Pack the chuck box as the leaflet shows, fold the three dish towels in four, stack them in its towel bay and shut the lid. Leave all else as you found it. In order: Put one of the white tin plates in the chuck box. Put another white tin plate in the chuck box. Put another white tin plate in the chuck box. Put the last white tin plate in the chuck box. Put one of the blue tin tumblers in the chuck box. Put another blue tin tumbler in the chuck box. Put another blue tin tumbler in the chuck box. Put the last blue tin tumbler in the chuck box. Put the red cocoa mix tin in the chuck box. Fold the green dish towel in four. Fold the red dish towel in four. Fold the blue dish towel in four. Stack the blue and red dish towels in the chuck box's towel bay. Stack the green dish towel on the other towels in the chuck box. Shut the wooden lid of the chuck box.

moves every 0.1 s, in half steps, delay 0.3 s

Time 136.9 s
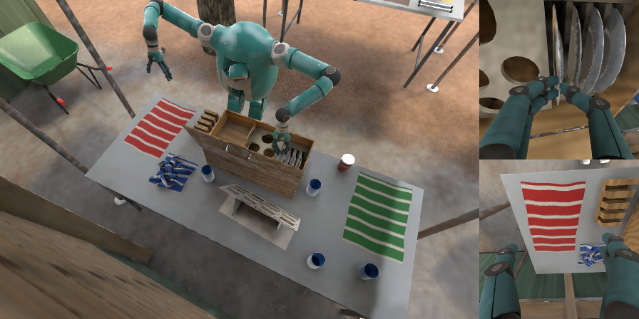C560 R374756540492598483591500458126t500425646i512574647m488574647e373704624 L547791424504595469588482455000t500508645i512493646m488493647e604718484

hold
hold
Lt500481490i500518491m500519490
Lt500493497i500506497m500507497
Lt500501500i500499500m500499500
Lt500502500i500498500m500498500
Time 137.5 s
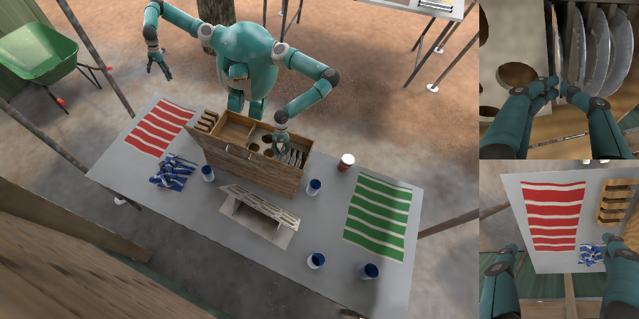C560 R374756540492598483591500458126t500425646i512574647m488574647e373704624 L547795425507595468587479456000t500509645i512492646m488493647e603719483

Lt500503500i500497500m500497500
Lt500503500i500496500m500496500
Lt500505500i500495500m500494500
hold
Lt500502500
Lm500499500
hold
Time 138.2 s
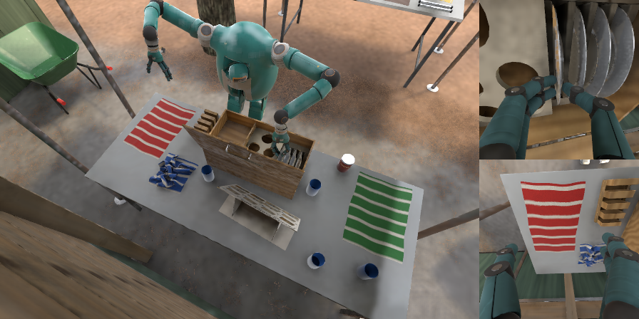C560 R374756540492598483591500458126t500425646i512574647m488574647e373704624 L547795425507595468587479456009t500514645i512487646m488487647e603719483

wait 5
L497480504
L495458505
L495446503498500500500
L495450503
L496470501
hold
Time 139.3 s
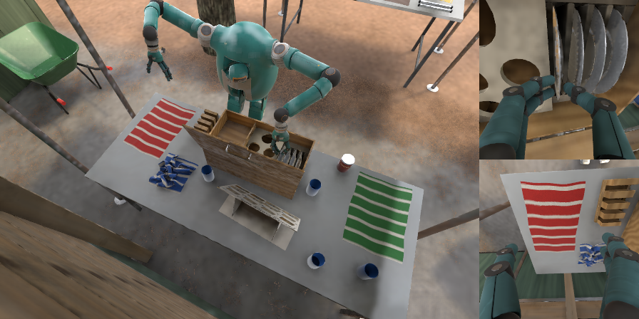C560 R374756540492598483591500458126t500425646i512574647m488574647e373704624 L546791425506595468587479456012t500515645i512486646m488485647e603718484

L500500500
hold
R500500498500502500500t500504500i500496500m500496500 L502494500502502500500t500505500i500496500m500496499
R502500486497508495500t500512500i500488500m500488500 L516468503503514505500t500513500i500487500m500488499
R505502472496516489500 L529442507507526507500t500521500i500479500m500479500
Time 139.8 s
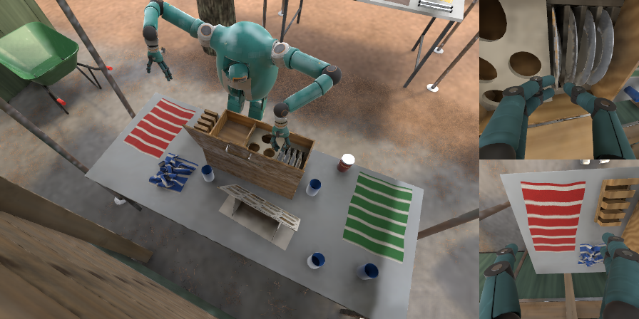C560 R374756540492598483591500458126t500425646i512574647m488574647e373704624 L546784426507594468587479456012t500515645i512486646m488485647e603716485

R508506467494522487500t500510499i500489499m500489499 L535432508508534510500t500525500i500474500m500474500
R506510465494522487500t500507499i500490499m500490499 L535436508509534508500t500526500i500473500m500473500
R505510462496522487500t500506500i500489500m500489500 L535446508507534505500
R505510462496520487500t500506500i500495500m500495500 L533456508508536503500
R506510465494520487500t500506500i500495500m500495500 L533464506508538501500
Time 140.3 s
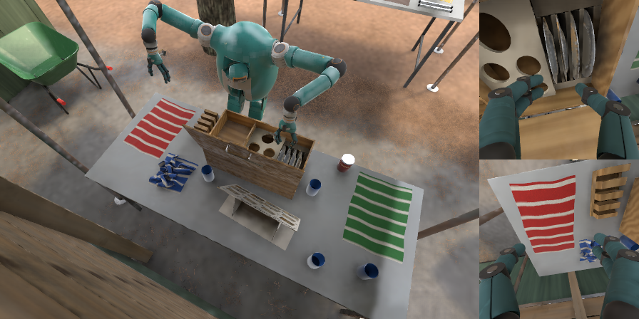C560 R375756534497598481584492446104t500438646i512560647m488560647e371706620 L551772427495596473578487438057t500538646i512464647m488464647e609712492

R506508467494522487500t500502500 L532470506506536499500i500499500
R506508465494522487500t500508501i500488500m500488500 L531474508506536499500
R504508464494522487500t500502500i500499500m500499500 L531478508504536499500
R506510465496520487500t500505500i500497500m500497500 L533478508505536497500
R506510465496520487500t500500499i500505500m500505500 L531480508505536497500
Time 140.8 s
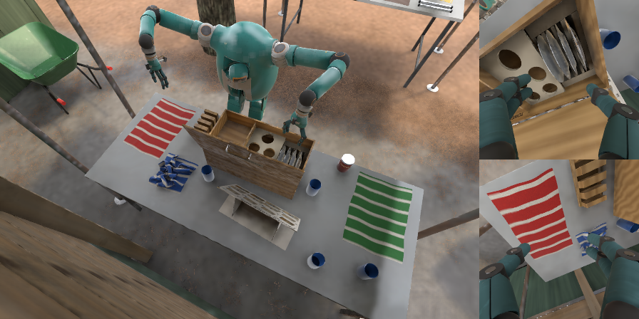C560 R377759524505597477570480431088t500445645i512550646m488550646e368709613 L560761430485597483553493415085t500552646i512449647m488449646e614709499

R506510465494522487500i500503500m500503500 L532480506506536499500
R506508467494522487500t500499500 L531480508507536497500
R506508467494522487500 L531480508505538497500
R506508465494522487500 L529480507504538499500
R506510465496520487500 L531480508504536499500
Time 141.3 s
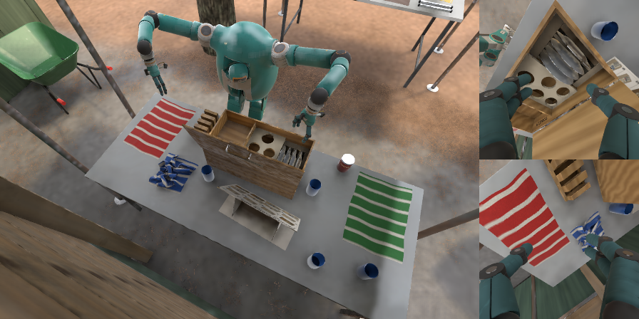C560 R379761514512595471551469420083t500449645i512549647m488549647e366713606 L568756432482598493521497402086t500552646i512449647m488449646e615708501

R506510465496520487500 L531480508505536497500
R504508464494522489500 L531478508505536497500
R506508468494520489500 L527480507505534497500
R505506481497512491500 L518488503504520499500
hold
